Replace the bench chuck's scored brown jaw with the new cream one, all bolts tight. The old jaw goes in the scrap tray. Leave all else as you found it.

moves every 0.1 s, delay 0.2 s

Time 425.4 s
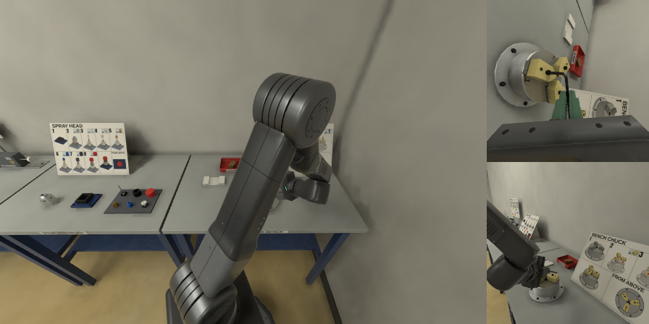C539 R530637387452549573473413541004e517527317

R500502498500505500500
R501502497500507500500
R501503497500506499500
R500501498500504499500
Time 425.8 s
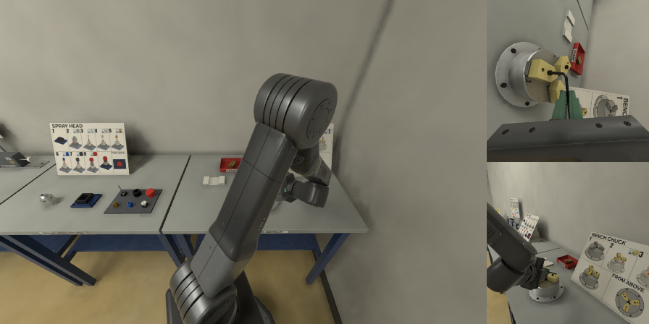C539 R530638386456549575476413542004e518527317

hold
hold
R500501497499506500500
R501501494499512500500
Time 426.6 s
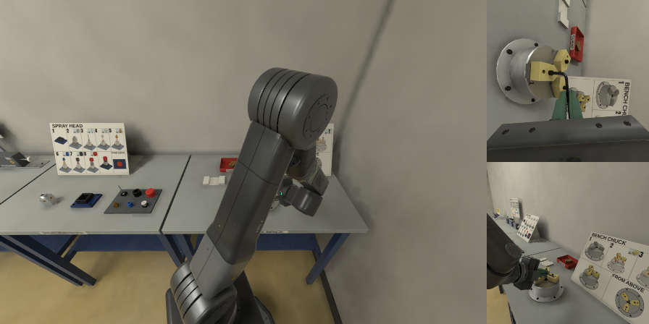C539 R532639384473548583485412546004e516525313

R500501490499514500500
R500500490499514500500
R499500490499514500500
R499500490499512500500
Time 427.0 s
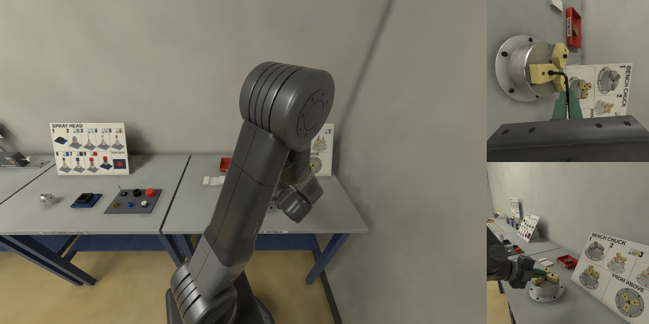C539 R532639382492548587496412548004e512522309

R499500491499507500500
hold
hold
R499500497499497500500
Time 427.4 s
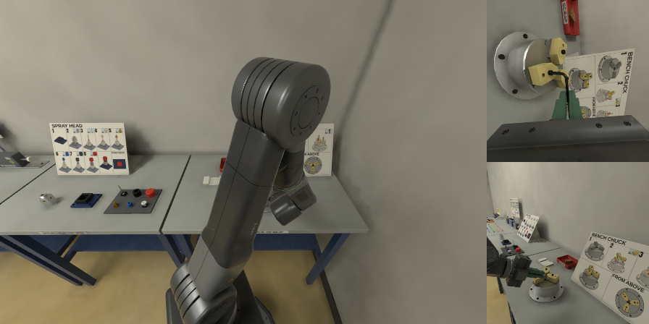C539 R533639380505548588503412548004e510521307

R499500499499495500500
R499500501500494500500
R500499502500494500500
R500497501
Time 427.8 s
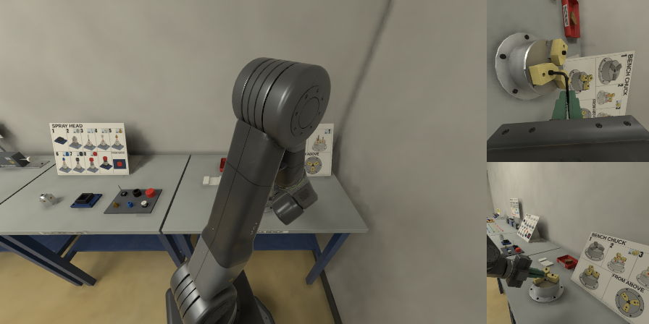C539 R532639381501548588501412548004e510521308

R500494501500499499500
R500490500
R500487500
R500481502500498500500
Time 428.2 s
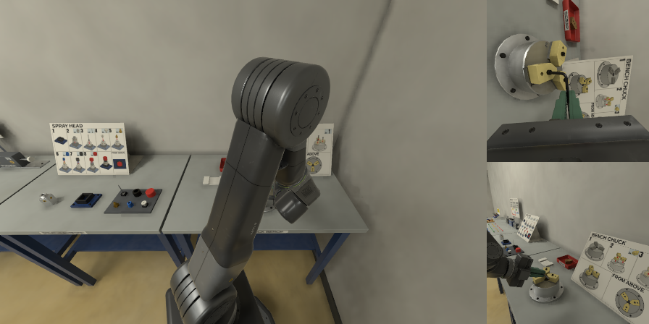C539 R533637382497548588499412548004e510521308

R501478507499494499500
R504484520497484498500
R508493533496475498500
R510503539498471499500
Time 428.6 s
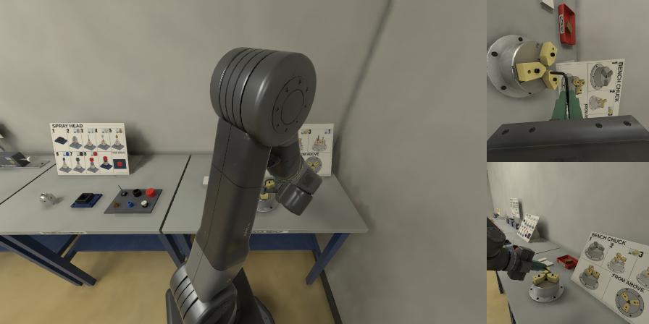C539 R533629384491549587494413549004e503518304

R509509535500472500500
R506516522501481500500
R502519509501491500500
R499513501
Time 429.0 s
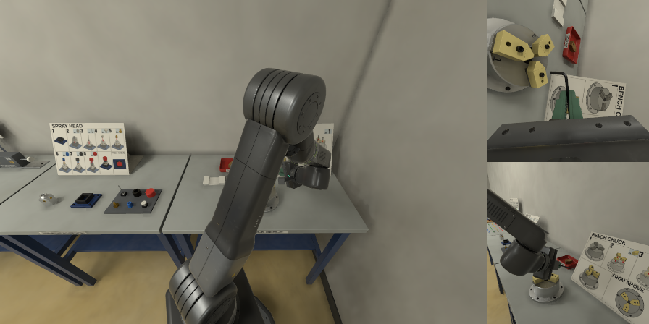C539 R537632399459552575474415545004e513525317

R499504499501500500500
hold
R499499500
hold
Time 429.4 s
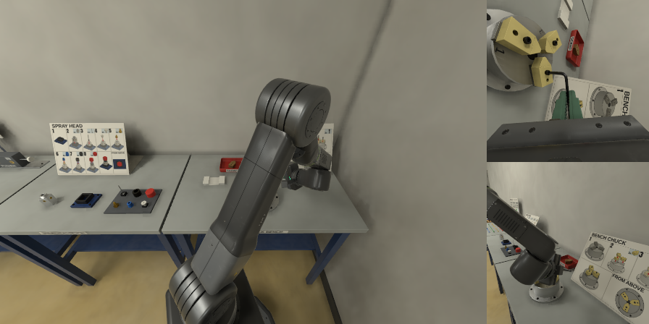C539 R538636400455551574472414543004e519530322

hold
hold
R499499500
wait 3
R499502500500499500500
R499504500500498500500
R499504500
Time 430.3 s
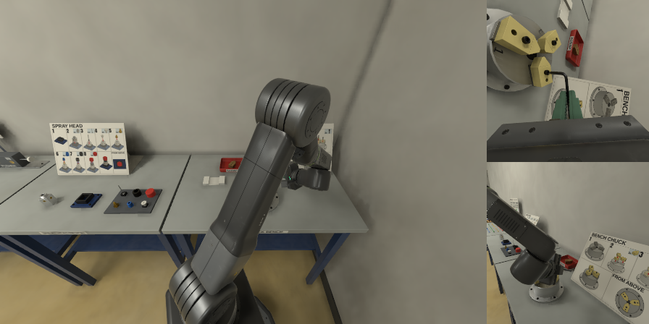C539 R538636400456551574472414543004e519530323

R499503499
R500502498500503500500
R501502498500506500500
R501501497500507500500
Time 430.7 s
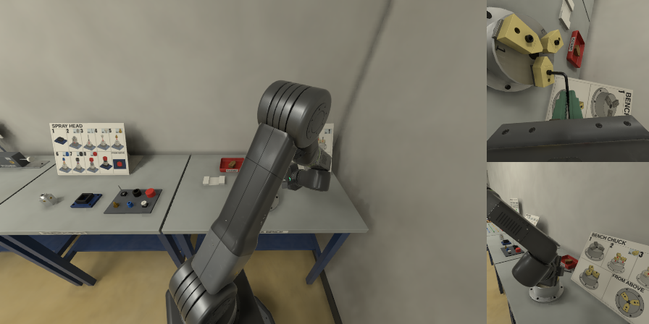C539 R538638400454551573471414542004e520531324

R501501497500506500500
hold
hold
hold
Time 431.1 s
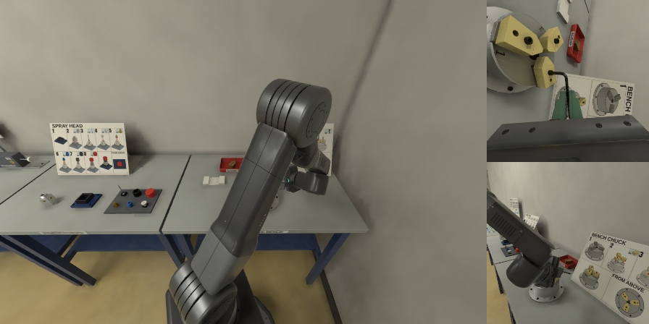C539 R538639400461550577476414544004e519530322

R500500497500506500500
R501500495500512499500
R502500494499515499500
R502501493499514500500
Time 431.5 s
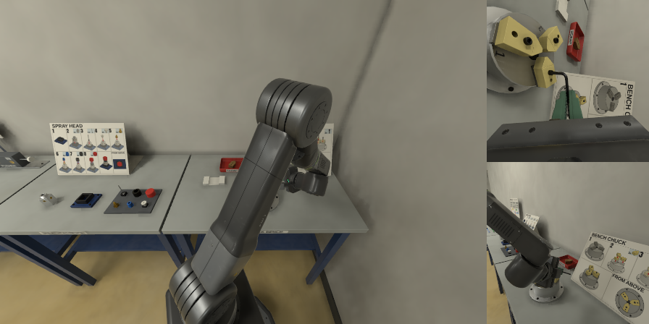C539 R538639399464550579478414545004e519530321

R501500493499514500500
R501500492499514500500
R500500493500514500500
R500500492500514500500
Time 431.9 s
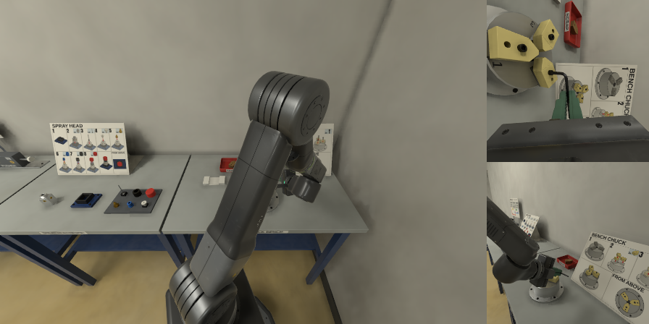C539 R540639397482550584488414549004e515526318

R499500492499514500500
R499500492499513501500
R499500493499508501500
hold
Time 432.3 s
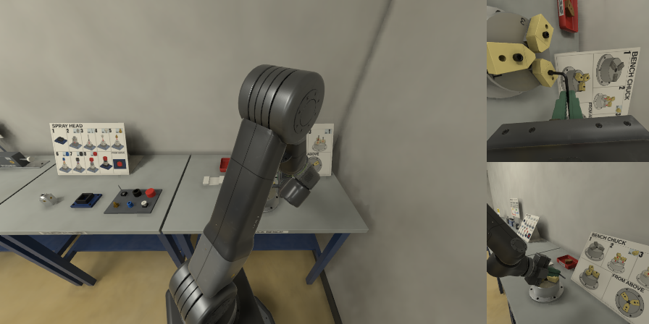C539 R540639395501550586498414550004e511524315

hold
R499500498500497500500
R499500500500495500500
R499500502499494500500
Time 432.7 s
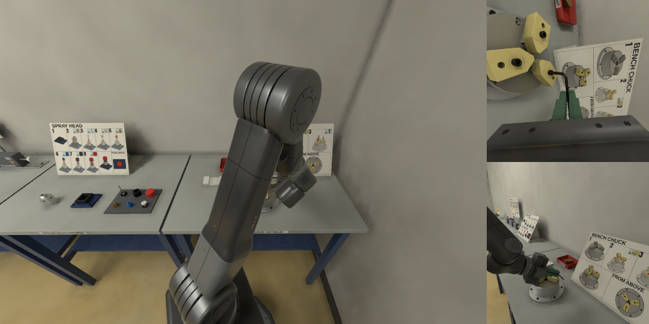C539 R540639394507551586502414550004e510523314

R499498502500494500500
R499496502
R499494501
R499490500500500499500
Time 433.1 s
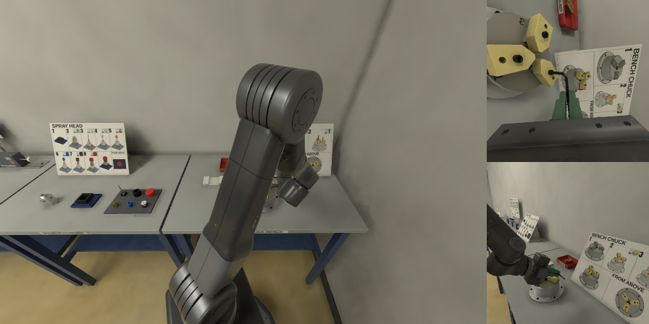C539 R540639395500551586499414551004e511524315

R499486500
R496481501499497500500
R491478502498493500500
R480484505497484499500
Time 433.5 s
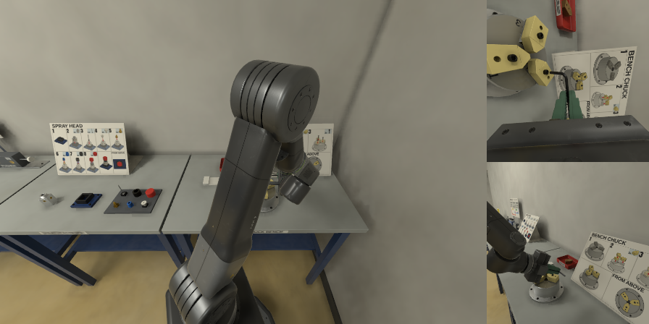C539 R540635395500551586498414551004e508522313

R469494509497474499500
R464504511499470499500
R466509510501471500500
R477515506502481501500
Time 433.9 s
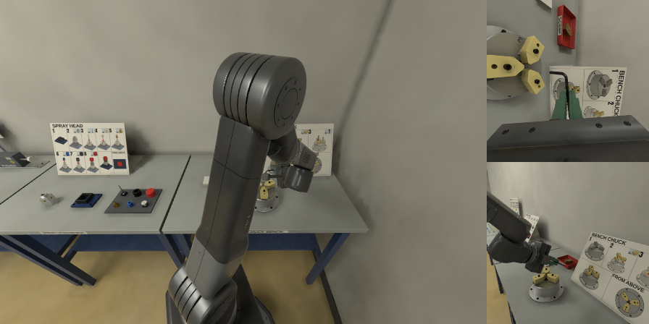C539 R532628398481554582485416552004e504520312

R489519502501491501500
R496513499
R499504499
hold
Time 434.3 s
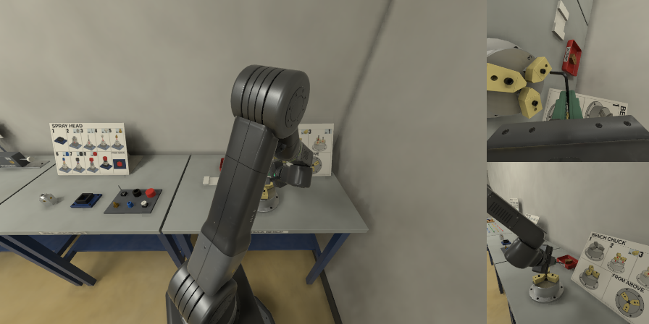C539 R522635401457553573471415544004e509525321

hold
R500502499501500500500
R500504499502500501500
R499504499
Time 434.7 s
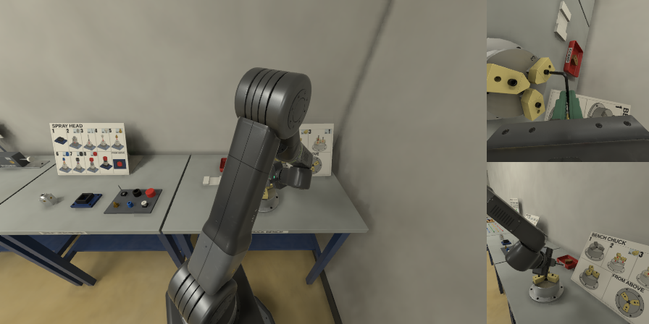C539 R522636401457553573471415544004e510526322

R499503499
R500502498500503500500
R501502497500506500500
R501502497500507499500
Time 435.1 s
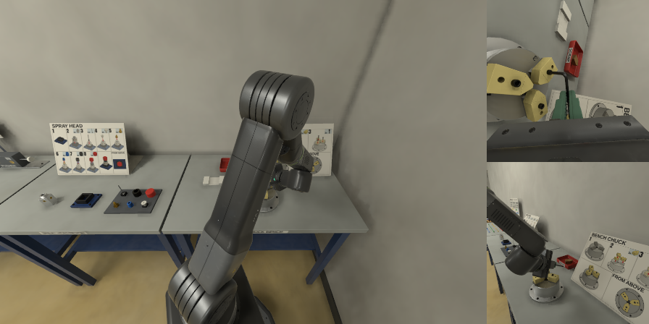C539 R522638400457551574472414543004e512527323

R501501497500506500500
R500500498500504500500
hold
hold
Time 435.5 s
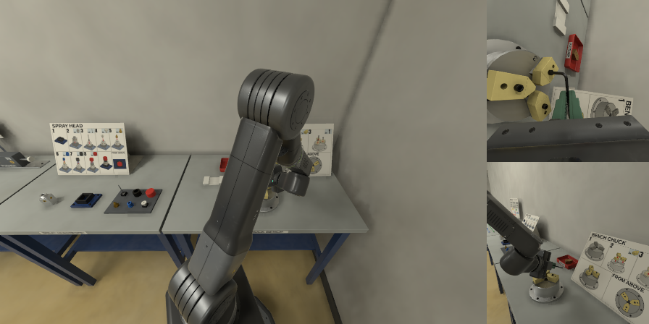C539 R523639400464551578477414545004e511526321

R500500497500506500500
R502500495500512499500
R502500493499514499500
R502500493499514500500
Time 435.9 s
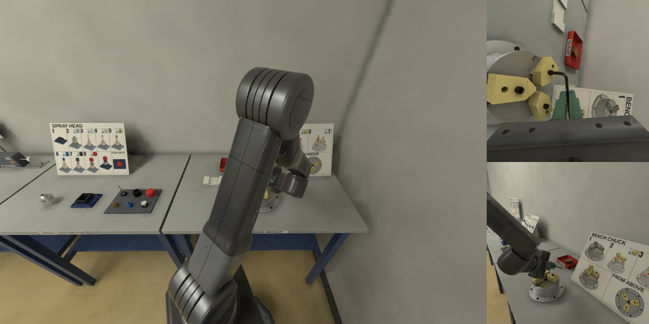C539 R523639399470550581480414546004e510526320

R501500493500514500500
R501500493500514500500
R500500492499514500500
R500500492499514500500
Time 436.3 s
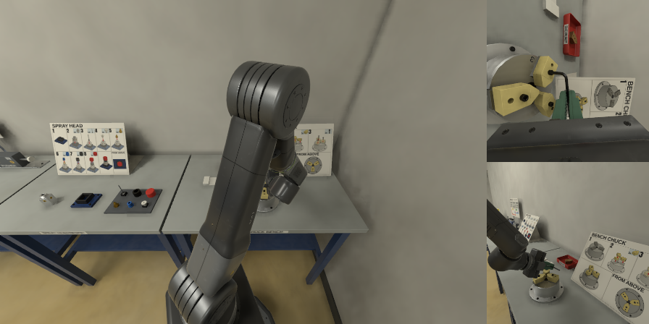C539 R524639397488550586490414549004e507523317

R500500492499514500500
R499500492499513501500
R499500493500508501500
hold
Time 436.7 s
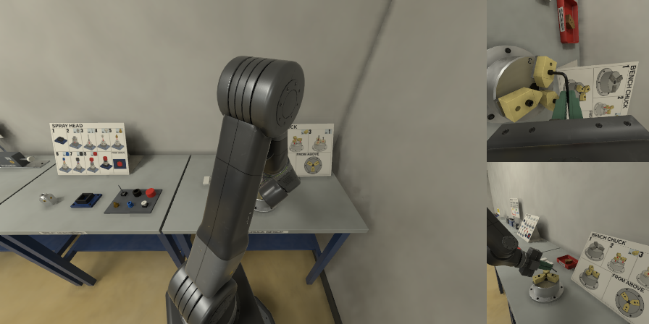C539 R525639395506551586500414551004e504521314

hold
hold
R499500498499497500500
R499500500499495500500
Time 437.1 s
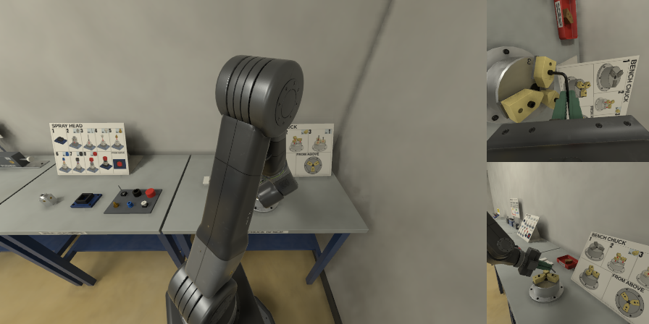C539 R525639394510550586503414550004e504521314

R499499502500494500500
R499498502501494500500
R499496502
R499494501
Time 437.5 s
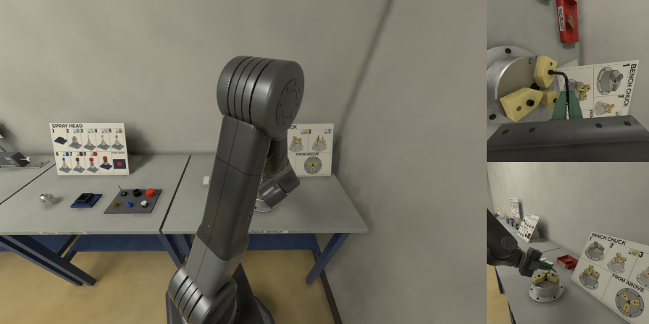C539 R525639395504551586499414551004e504521314

R499490500
R498486500499500500500
R493483502495499501500
R488483504492498502500
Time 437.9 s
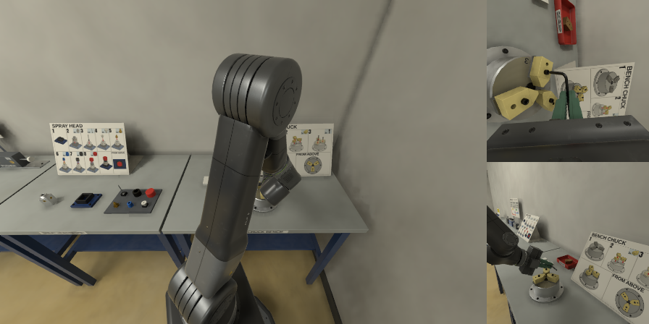C539 R524636395502550586499414550004e503520313

R485491505489498503500
R484501506488498503500
R484506507488498503500
R483506507487498503500
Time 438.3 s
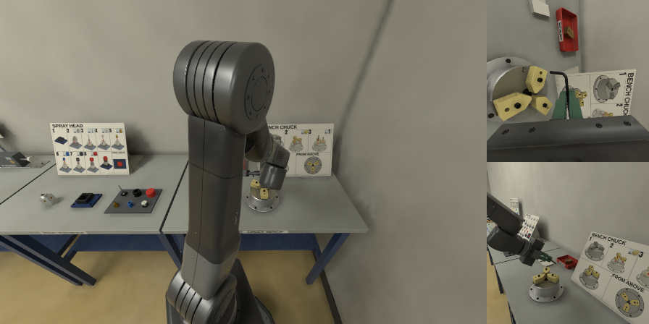C539 R520631397498561579500421561004e492516308

R483506506487498504500
R482506506487499503500
R480507507486499502500
R477508508485499501500
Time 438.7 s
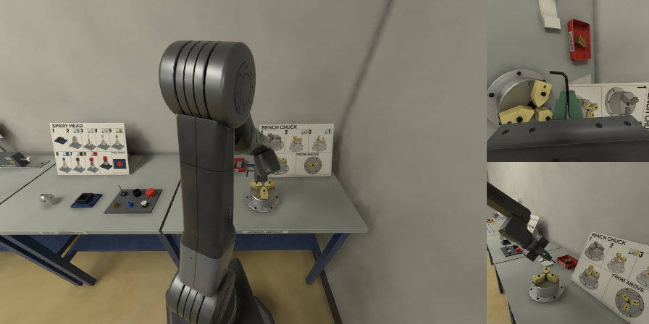C539 R513634400491575566502434575004e487516311

R476509509485499500500
R475509510484499499500
R468512513480499497500
R459514516475499495500
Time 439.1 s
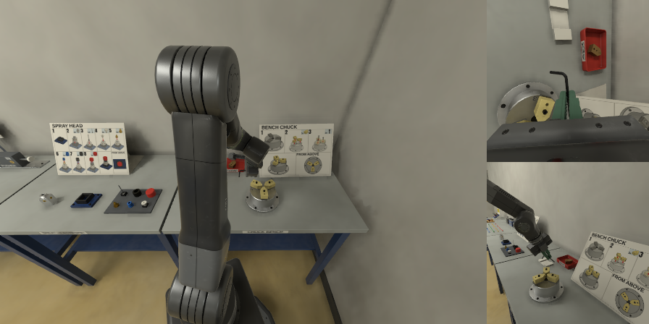C539 R503637404490587547500452588004e483518317

R455515518473499494500
R455514518473499494500
R456513518472498494500
R455513518472498494500
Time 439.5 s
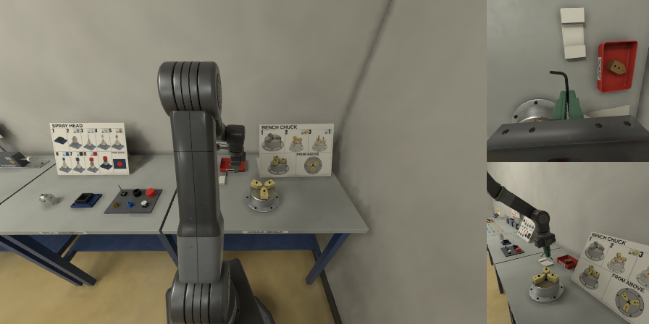C539 R486643411496599512497488599004e475524332

R455513518472499495500
R457514517473499495500
R464523514477499496500
R472532510483499497500
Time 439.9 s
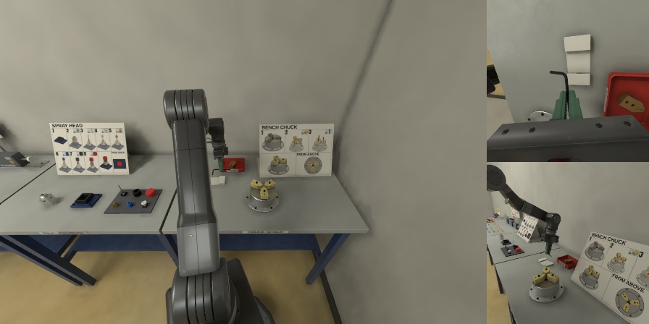C539 R466649420505595471495530595004e462542355

R484532504490500499500
R494526501
R500514499
hold
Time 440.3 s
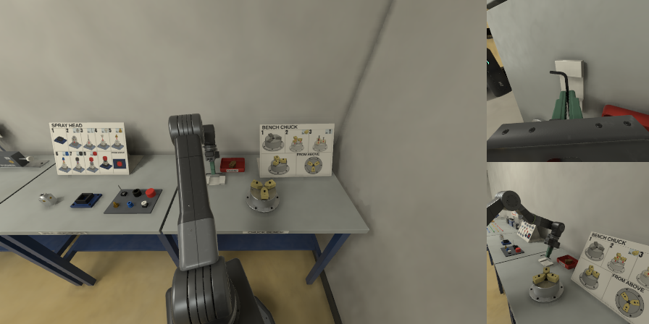C539 R456662423510586450496550586004e454565371

R500500499500500500500
hold
hold
hold
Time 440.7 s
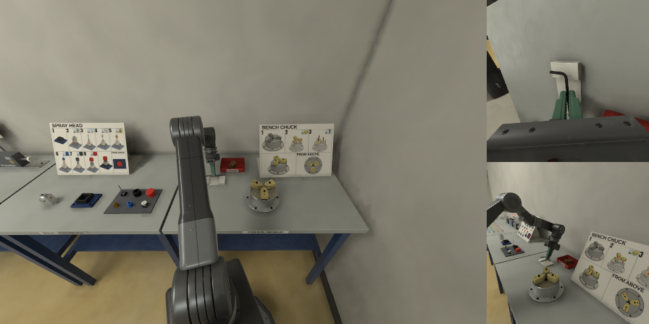C539 R456665424509586450496550586004e453567372

hold
R500498498
R501498498
hold
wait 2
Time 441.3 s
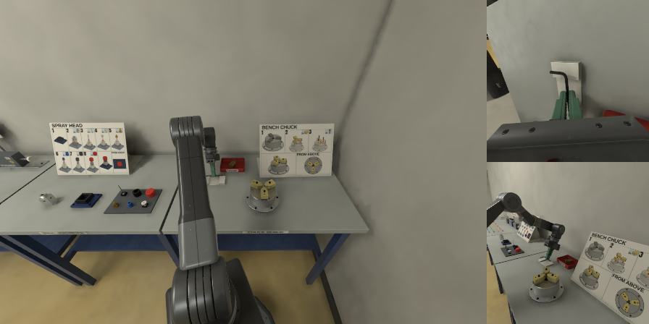C539 R457664424509586450496550586004e453567372

R500503499
R500507499
R500508499
R500507499
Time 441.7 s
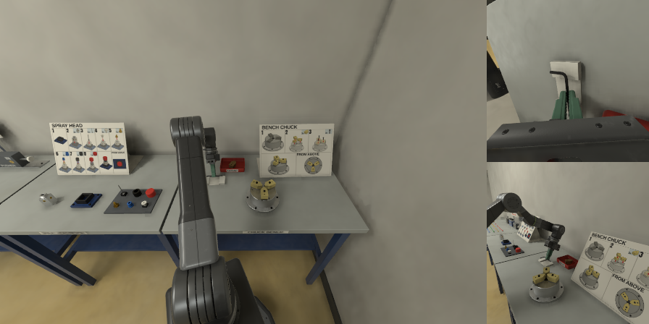C539 R457665424509586450496550586004e453568372

hold
hold
hold
R500500499500500500510
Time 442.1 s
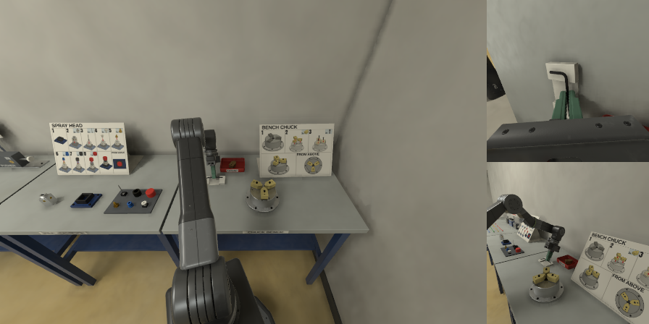C539 R457668424509586450496550586004e453569373

R500500499500500500506
hold
hold
hold
hold
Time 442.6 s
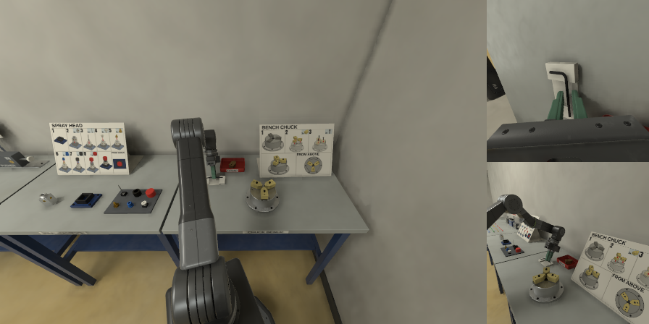C539 R457668424509586450496550586010e453569373

R499494502502500500500
R498484507507500501500
R498472506511500502500
R499461499514500503500
R499455493516500503500
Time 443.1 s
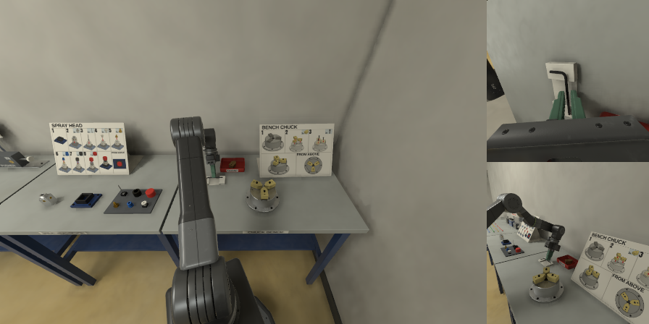C539 R456665425509588454496547588010e453567372

R499453490516500503500
R499460490514500503540
R499470492511500502540
R499482495506500501540
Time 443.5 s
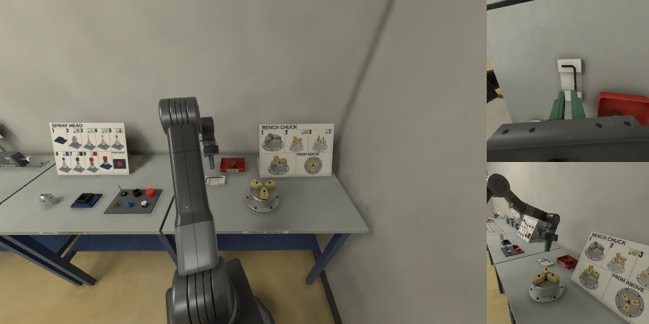C539 R456648424505597475494526597010e456546357

R499492498502500500540
R500498500500500500540
R500499499500500500500
hold
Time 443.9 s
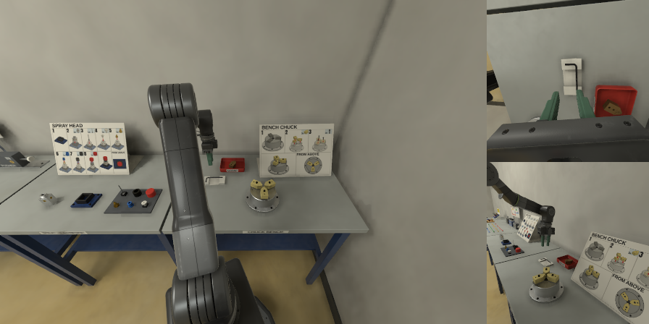C539 R455639422503599485494515599042e458537349

hold
hold
hold
hold
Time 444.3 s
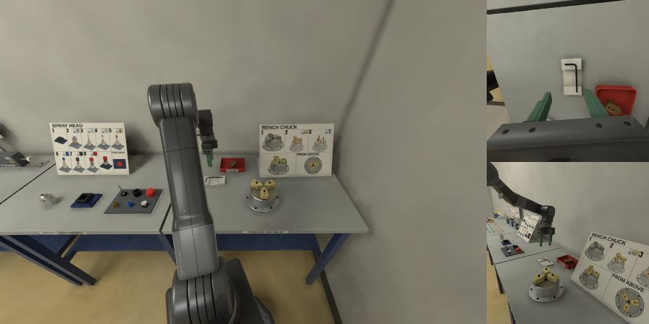C539 R456639422503599485494515599060e458537349

hold
hold
hold
hold
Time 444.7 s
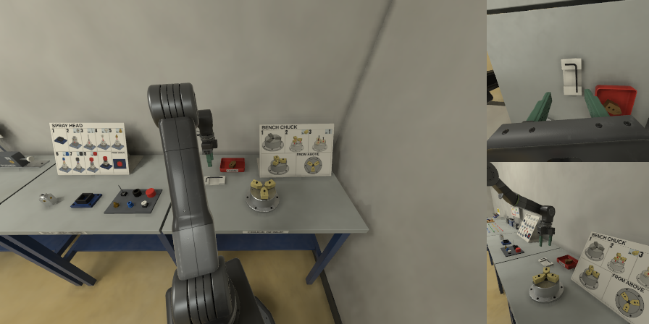C539 R456639422503599485494515599060e458537349

hold
hold
hold
hold
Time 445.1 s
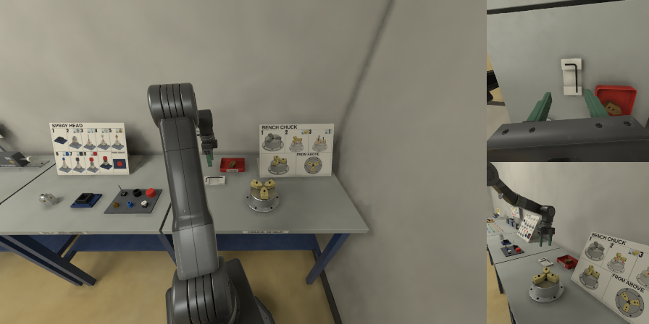C539 R456639422503599485494515599060e458537349

done
